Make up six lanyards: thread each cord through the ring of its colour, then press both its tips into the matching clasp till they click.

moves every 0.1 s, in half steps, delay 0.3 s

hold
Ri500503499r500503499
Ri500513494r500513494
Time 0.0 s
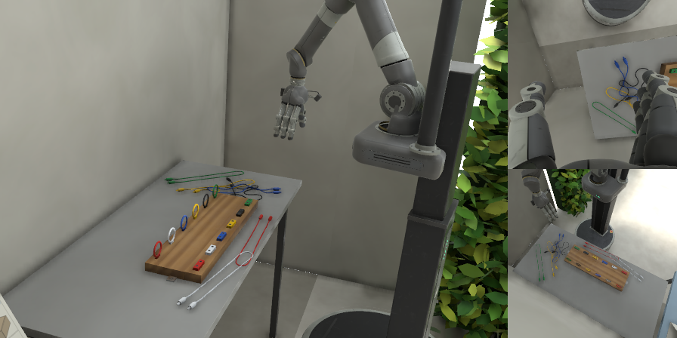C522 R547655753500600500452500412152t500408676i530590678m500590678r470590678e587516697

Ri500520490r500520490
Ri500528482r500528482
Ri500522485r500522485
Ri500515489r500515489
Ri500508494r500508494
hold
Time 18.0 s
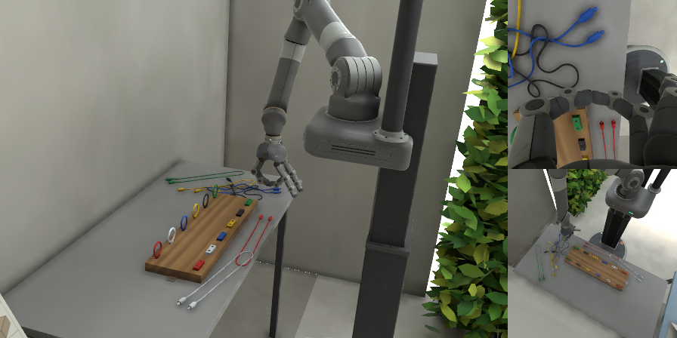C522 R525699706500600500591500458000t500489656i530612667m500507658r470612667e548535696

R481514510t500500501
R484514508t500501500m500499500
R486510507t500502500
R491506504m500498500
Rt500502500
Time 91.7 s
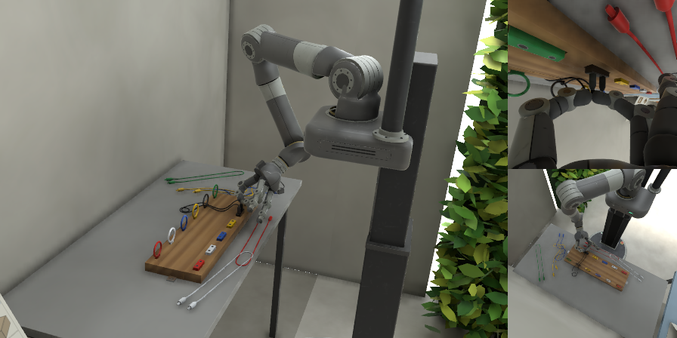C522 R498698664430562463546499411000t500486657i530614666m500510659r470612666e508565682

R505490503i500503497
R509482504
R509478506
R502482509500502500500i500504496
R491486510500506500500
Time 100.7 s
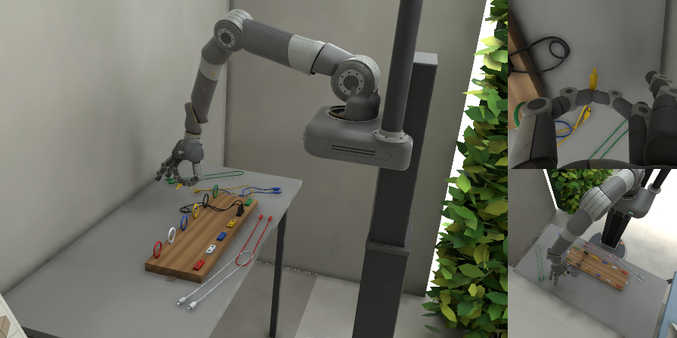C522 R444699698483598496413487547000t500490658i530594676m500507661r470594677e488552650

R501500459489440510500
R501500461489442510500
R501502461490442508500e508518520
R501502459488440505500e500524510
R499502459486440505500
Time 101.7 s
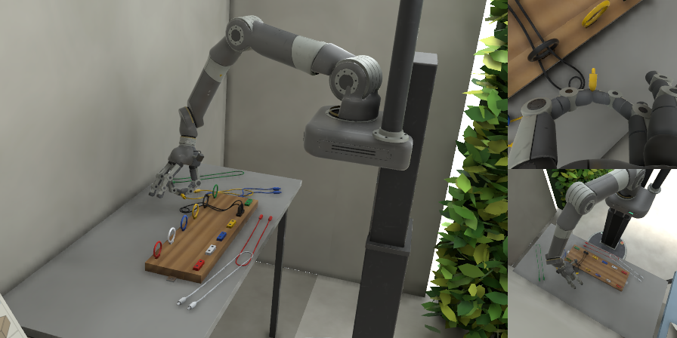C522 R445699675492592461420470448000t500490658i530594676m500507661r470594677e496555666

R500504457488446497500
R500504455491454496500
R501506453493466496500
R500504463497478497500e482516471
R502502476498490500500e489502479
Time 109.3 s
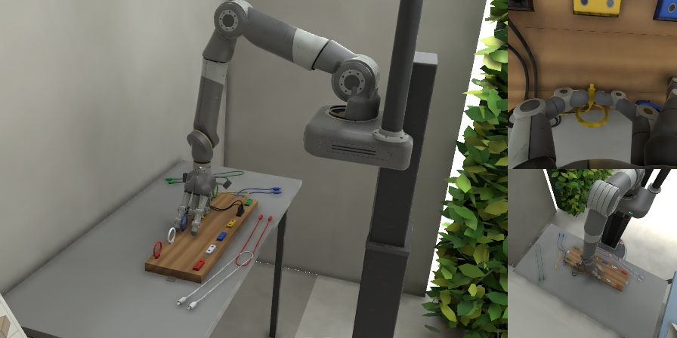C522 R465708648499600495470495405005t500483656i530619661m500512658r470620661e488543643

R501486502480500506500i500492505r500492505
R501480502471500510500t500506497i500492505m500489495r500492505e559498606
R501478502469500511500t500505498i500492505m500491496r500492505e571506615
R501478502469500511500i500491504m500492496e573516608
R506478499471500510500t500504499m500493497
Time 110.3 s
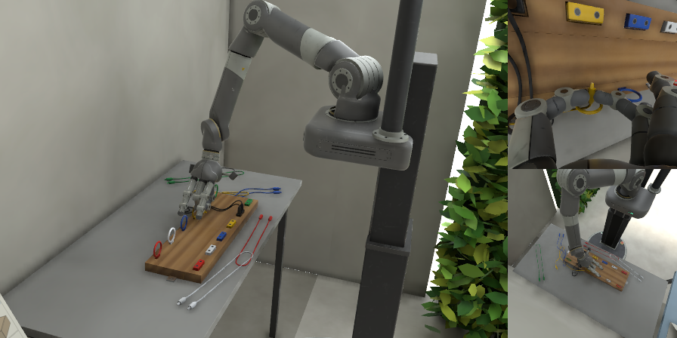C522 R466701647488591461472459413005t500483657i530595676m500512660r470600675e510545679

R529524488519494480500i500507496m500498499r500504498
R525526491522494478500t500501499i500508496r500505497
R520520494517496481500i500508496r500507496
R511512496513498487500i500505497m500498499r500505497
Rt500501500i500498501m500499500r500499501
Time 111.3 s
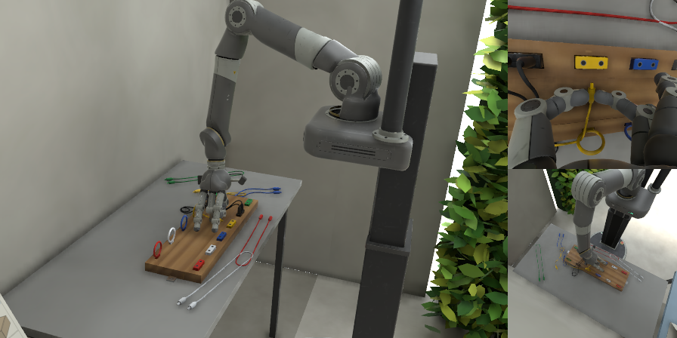C522 R480706643507597476470479407007t500483658i530604671m500513661r470605671e495543659

Ri500515490r500513491
Ri500516489r500517488
Ri500512491m500501500r500513490
Ri500509493r500509493
Ri500506495r500505496
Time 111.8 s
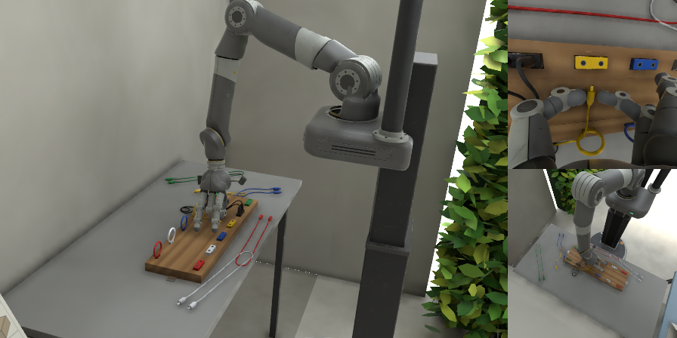C522 R480706643507597476471479407017t500478657i530609668m500519660r470610668e495543659

R502498500i500504497
R500494500
R498488500
R493484503506502501500
R486482505513502505500
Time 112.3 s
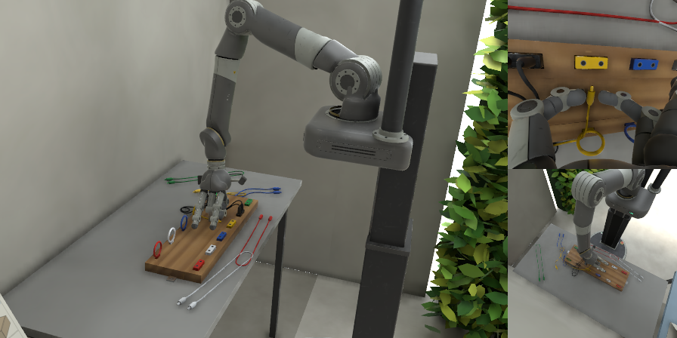C522 R480706643507597476471479407018t500478657i530623658m500519660r470624657e495543659

R478482505519502508500
R476486507522502509500
R480490506519500508500
R485494505513500505500
R493496503
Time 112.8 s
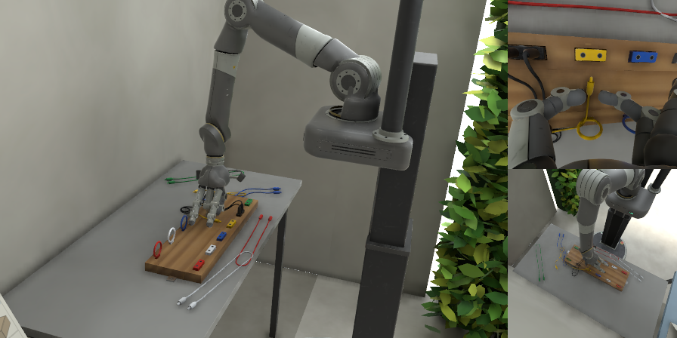C522 R478703644504598482470484406018t500478657i530624657m500519660r470624658e494537653

R498498500502500500500
hold
hold
hold
hold
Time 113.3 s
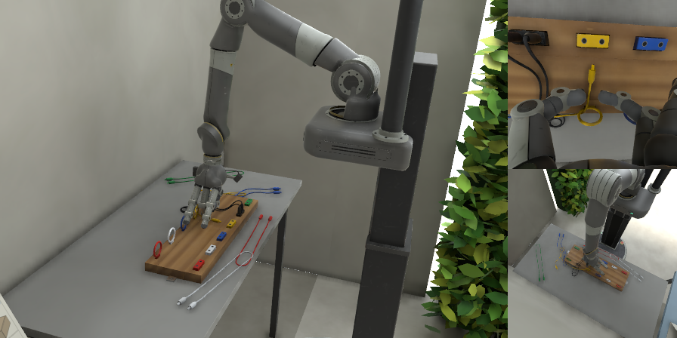C522 R473701645499600495470495405018t500478657i530624657m500519660r470624658e492534644

R501508502504496501500
R501518504506494499500
R500524502507494497500
R500526500507494497500
R500522500
R500518500502498500500t500504500m500496500
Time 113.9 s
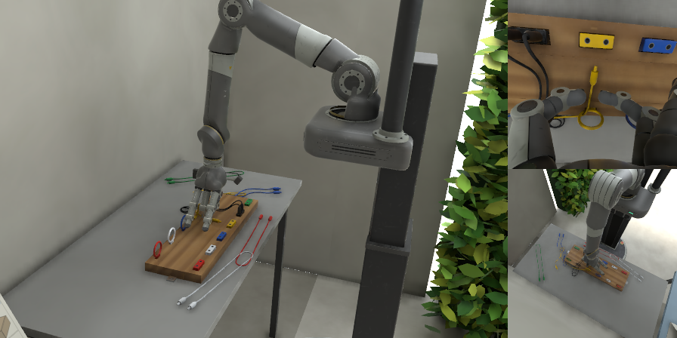C522 R473703646499600498472498404018t500478657i530624657m500519660r470624658e490536643

R500512502t500505500m500495500
R500508500
Rt500504501m500496501
Rt500503501m500496501
Rt500503501m500496501
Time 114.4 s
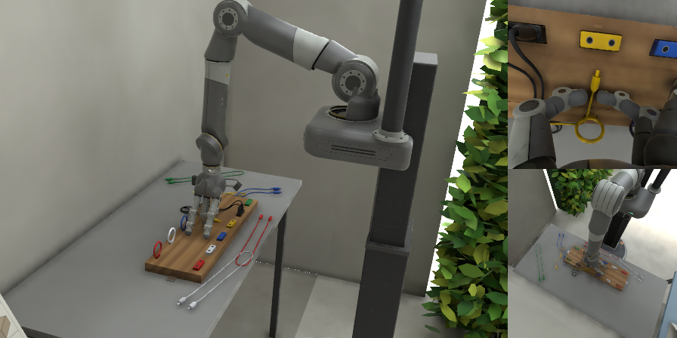C522 R473708646500600500475500403011t500481657i530624657m500516659r470624658e487541639

Rt500503500m500496500
Rt500504500m500496500
Rm500496500
Rt500504501m500496501
Rm500496501
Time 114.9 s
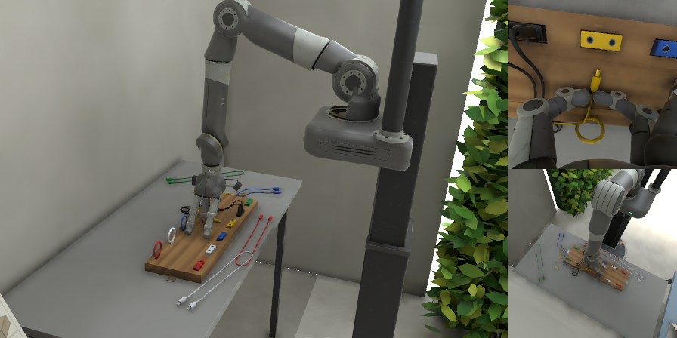C522 R473708646500600501475501403002t500485657i530624657m500511659r470624658e487541639

Rt500504500m500496500
Rt500500499m500499500
R500502500t500509494i500497503m500485490r500499501
R500496498t500518487i500493506m500472478r500495504
R502484500t500525481i500493506m500464467r500491507
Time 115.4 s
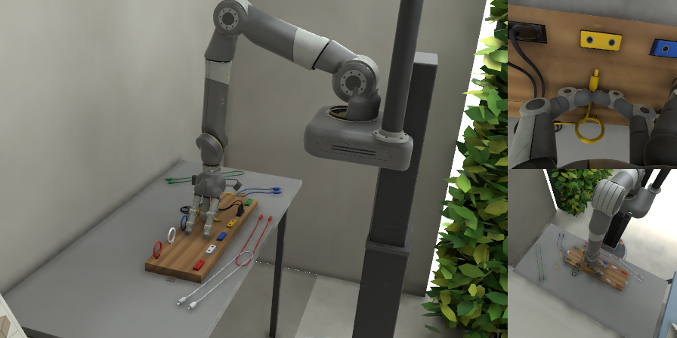C522 R473708646500600501475501403000t500488658i530624657m500508660r470624658e487541639

R502472500i500492506m500464468r500492507
R500472500i500492506r500492506
R500480500i500492506r500492506
R500488500i500492505r500492505
Ri500492505r500492505
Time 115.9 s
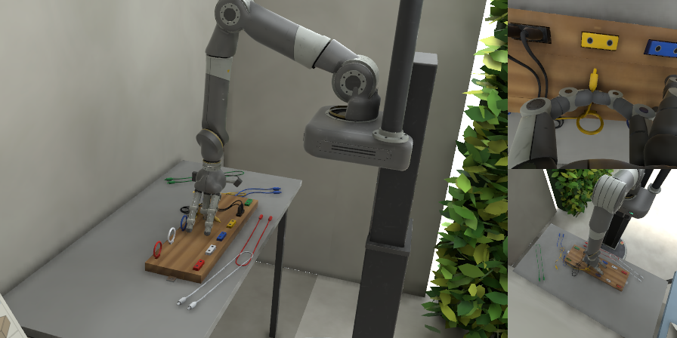C522 R474704646500600500475500403000t500489657i530616664m500508660r470616664e488538639

Ri500493504r500493504
Ri500492504r500493504
Rr500494503
R502494499i500494503r500495503
R505488497500498502500i500494503r500496502
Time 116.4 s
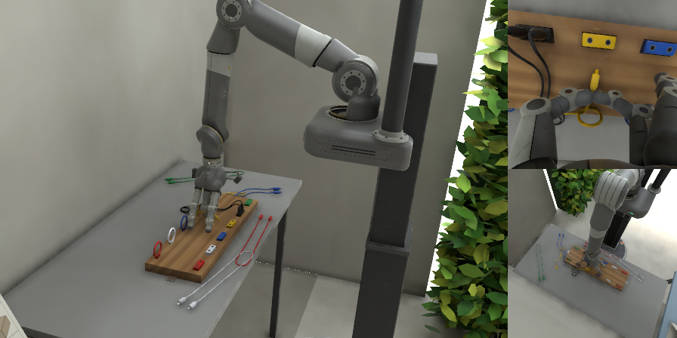C522 R474702646500600500475500403000t500489657i530605672m500508660r470605672e489535638

R507480496502492509500r500496502
R512476495503486515500r500498501
R519478490503476523500r500498500
R521482491503466531500e546490593
R521488491501460537500r500498500e550508608
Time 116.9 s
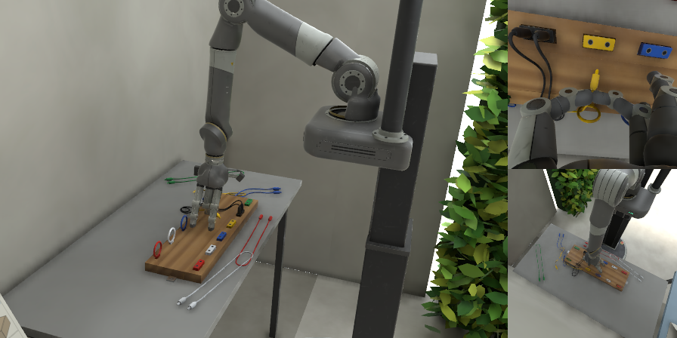C522 R475698645495600501479500402000t500489657i530596676m500508660r470598675e491532639

R519492488499460541500
R518496486495460540500r500499501
R517496488491458539500
R522498487489460538500
R525498483487464536500
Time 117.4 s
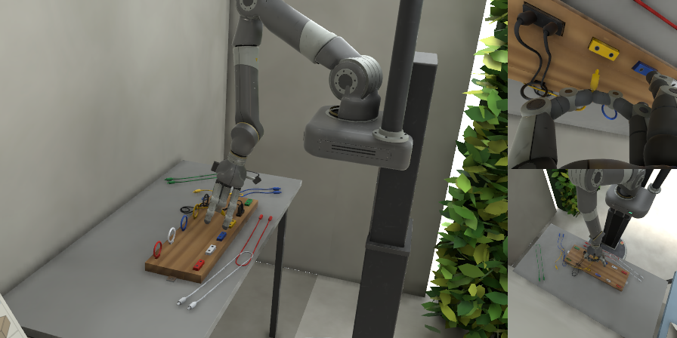C522 R479694642465594496512500401000t500489657i530595676m500508660r470595676e503532662

R527500482487472528500
R529502482490480518500
R522504487493490511500e535530533
R514506491497496503500e519518517
hold
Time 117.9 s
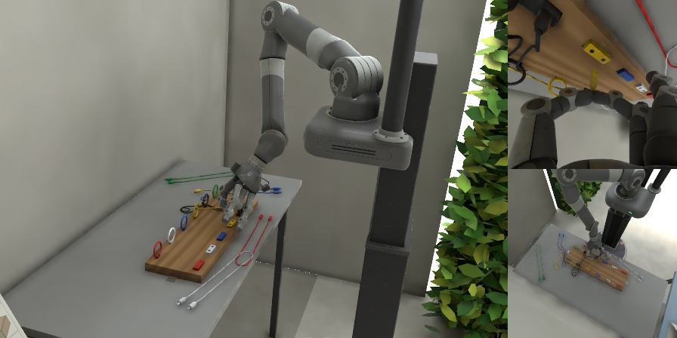C522 R484693638444579475542500409000t500489657i530595676m500508660r470595676e522545689

hold
hold
hold
hold
hold
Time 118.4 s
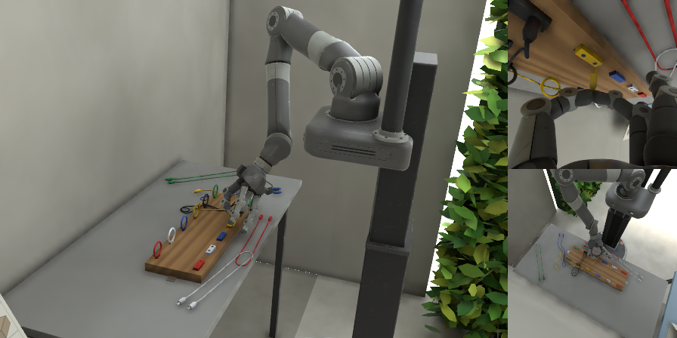C522 R488694636442576470546500411000t500489657i530595676m500508660r470595677e527550693

R502506500
R504512501
R502512500
R498510500
R495508497
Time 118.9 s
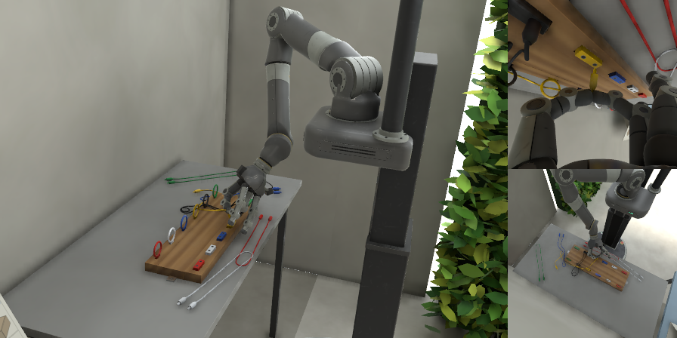C522 R488695636442576470546499411000t500489657i530595676m500508660r470595677e527550693

R493508496
R491508496
R493506494
R499504498499500504500t500522483i500499500m500465470r500499500
R503504503498500508500t500522484m500466472
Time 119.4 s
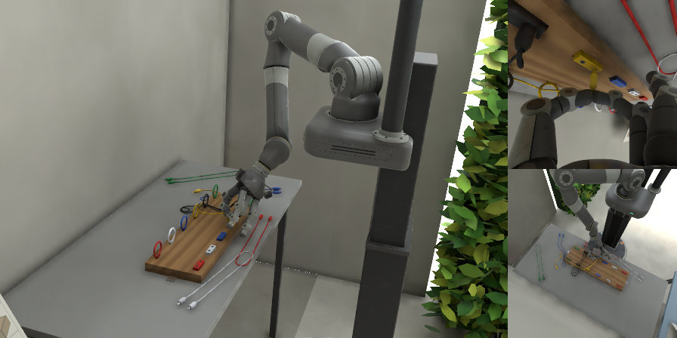C522 R487698635442576470546500411000t500489657i530595676m500508660r470595677e526553693

R511504507495500513500t500523482m500463468
R517504508490500518500r500501500
R519506508489500520500t500523483m500464470
R517508506490500518500t500521485i500501499m500467473r500502499
R510508502t500519486i500503499m500469476r500502499
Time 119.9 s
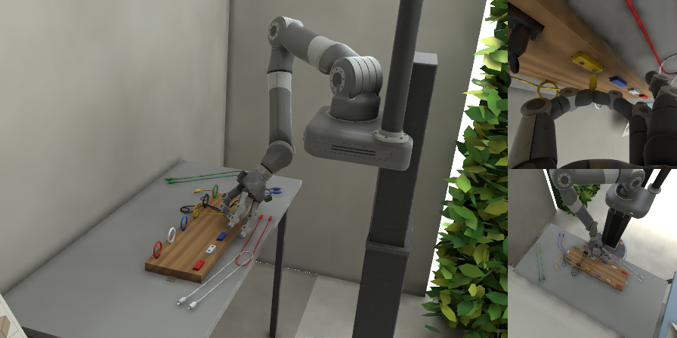C522 R487698635437570467546501411000t500489657i530594676m500508660r470593677e529558696

Rt500517488i500505498m500472479r500504498
Rt500515490i500506498m500475483r500505497
Rt500513491i500506497m500478485r500506497
Rt500511493i500506497m500481488r500507496
Rt500509495i500507496m500484491r500507496
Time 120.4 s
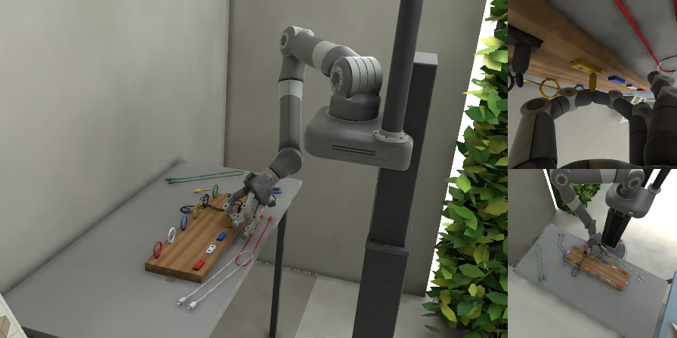C522 R489698636430562464546500411000t500489658i530598675m500508660r470597675e539566702

R501508502t500507496i500507496m500488493r500508496
R501512504t500505497i500507495m500492495r500508496
R499518504t500503498i500507495m500494497r500507495
R500522502i500507495r500506496
R502520500i500506496r500505496
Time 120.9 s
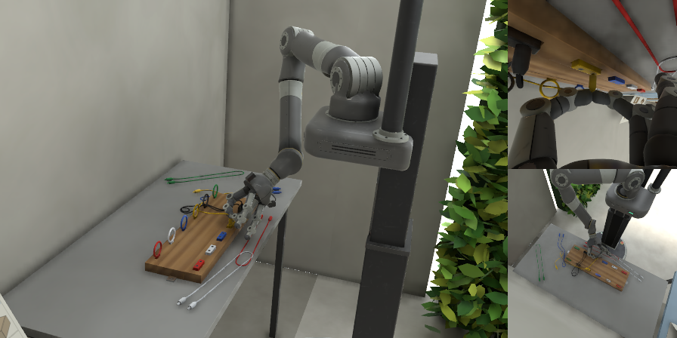C522 R490699636430562464546500411000t500488658i530607670m500508660r470608669e539566702

R503518503t500504498i500505497r500504497
R503518503t500505498i500502499m500492497
R503516503
R503508505t500506498m500490496
R503498505
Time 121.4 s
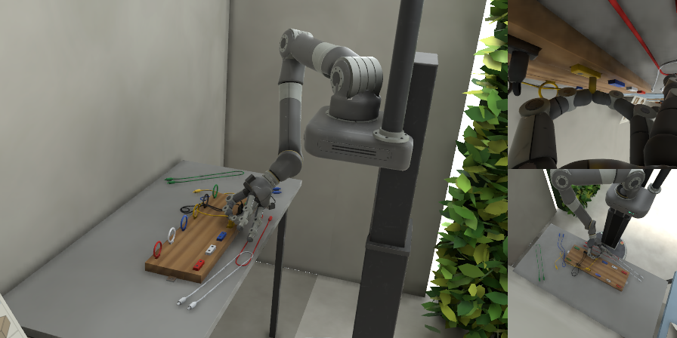C522 R489700636430561463547500412000t500488657i530616664m500509659r470615664e539568702

R503490503t500507497i500499501m500489495r500499501
R501484502
R500486502t500505497i500498501m500491496r500498501
R499494498500500502500t500504498i500500499m500494497r500499501
Ri500501499
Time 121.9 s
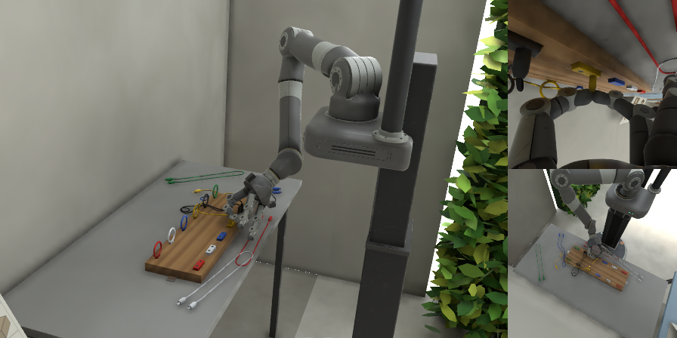C522 R490699636431562464546500411000t500488658i530616664m500508660r470616664e539566702

Ri500501499r500501500
hold
hold
R500508500r500501499
R500514500t500501498i500503498m500498498r500503497
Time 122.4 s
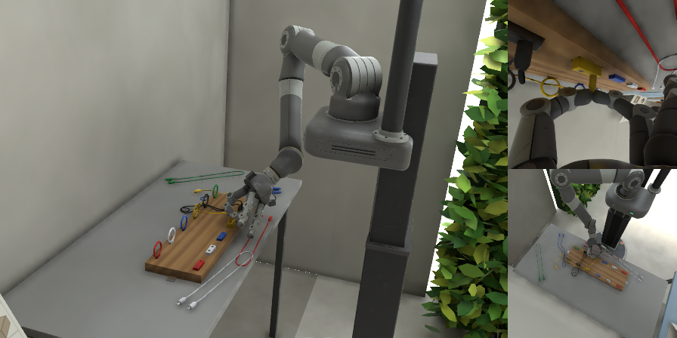C522 R489697636430561464546500411000t500488659i530616664m500508661r470616665e539565702

Rt500495499i500507495m500505499r500507494
R500502502t500491500i500509493m500510499r500508493
R500500502500500498500t500491500m500511500
hold
R502494500m500503500
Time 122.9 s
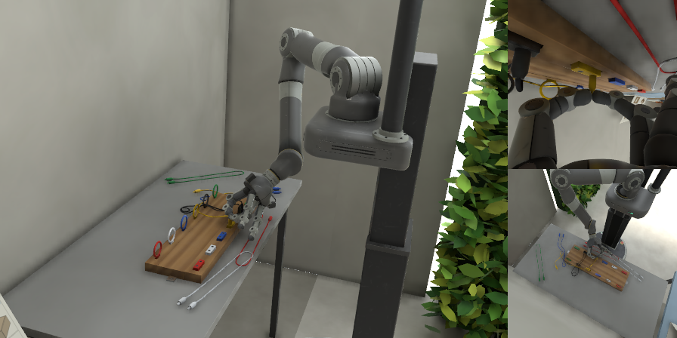C522 R489699636430561463546500411001t500486658i530620661m500510660r470620661e539567702

R505488503t500499500r500501499
R511482505e518484504
R511480505
R504480511501500496500
R495484519505502489500
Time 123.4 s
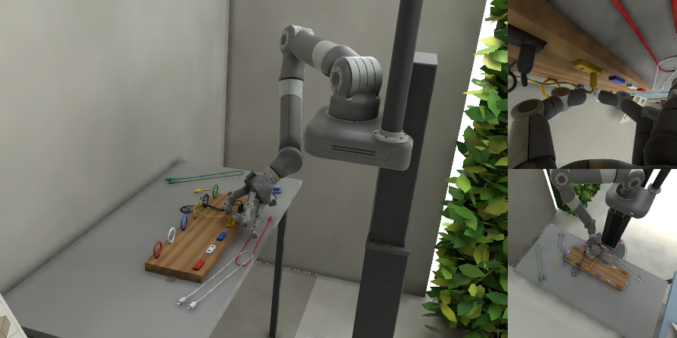C522 R490697637430562464546500411018t500478658i530624657m500519660r470624657e539565702

R486480534512504476500
R480474549516506467500
R474474558517516461500
R473478561518526459500
R476484556513538464500
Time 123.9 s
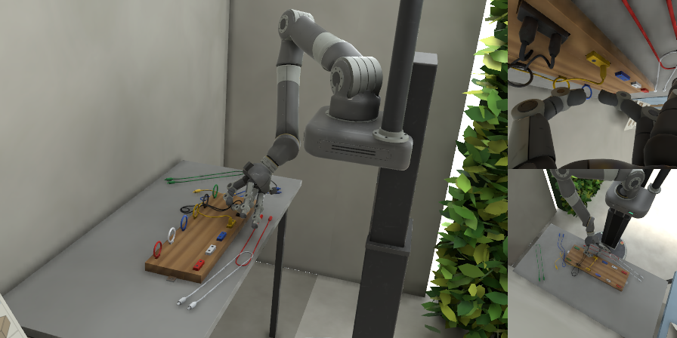C522 R490692644438572469544500410018t500478658i530624657m500519660r470625657e537552699

R478490548509548469500
R482494543505554470500
R483496539503556472500
R485498539500556473500
R485500539498556475500
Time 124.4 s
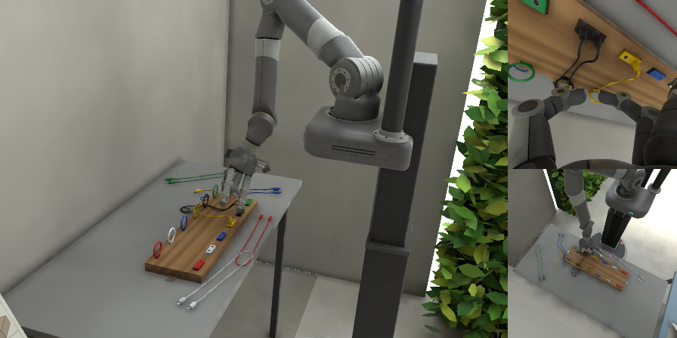C522 R485688658458590492518499402018t500478658i530624657m500519660r470625657e520528678

R483498539496556474500
R483498539493554476500
R483500537491554477500
R485500539488556481500
R482500541489556485500
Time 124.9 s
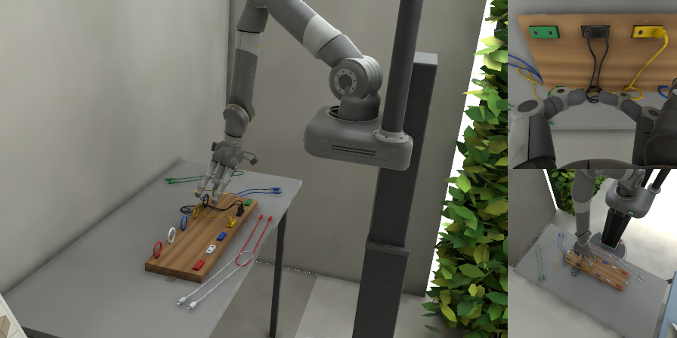C522 R480687670484599506460499408018t500478658i530624657m500519660r470625657e509522661

R484500541492558490500
R484500541495558495500e481518492
R484502541498558500500
R484502541500560500500
R488502542500560498500
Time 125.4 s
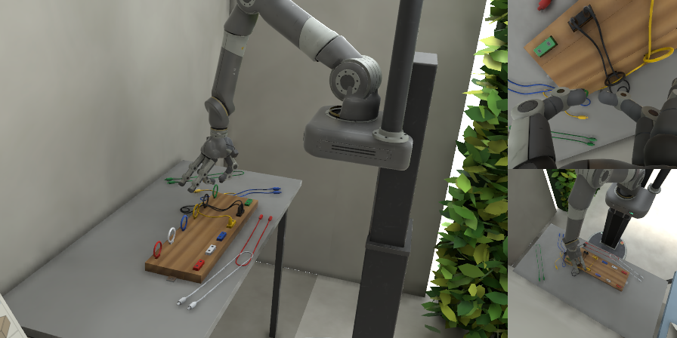C522 R476687681500600500417500444018t500478658i530624657m500519660r470625657e503526656

R484502543502558500500
R484504541502558500500
R484504541500560500500
R484504541500560500500
R484506541502558500500
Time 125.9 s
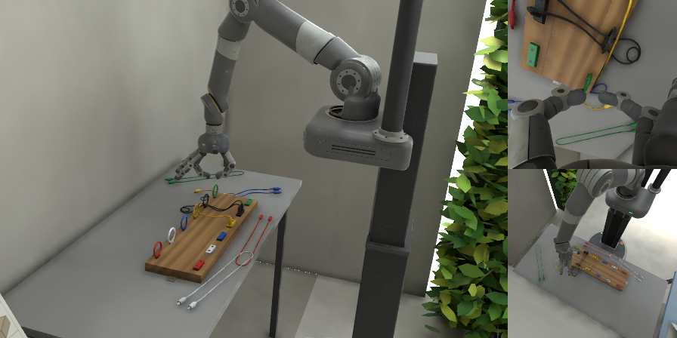C522 R472688693500600500400500498018t500478658i530624657m500519660r470625657e498531654

R486508542502558500500
R484512543500556500500
R483520547500554500500e482550500
R482532551502546500500e483562510
R479544555501534502500e489570520
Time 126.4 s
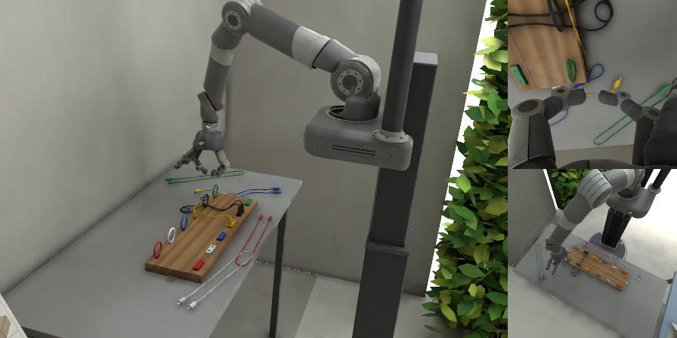C522 R467690705501600500416501553018t500478658i530624657m500519660r470625657e493540653

R482550551501520502500
R488550542502510500500
R492536527
R495520511
R497506503
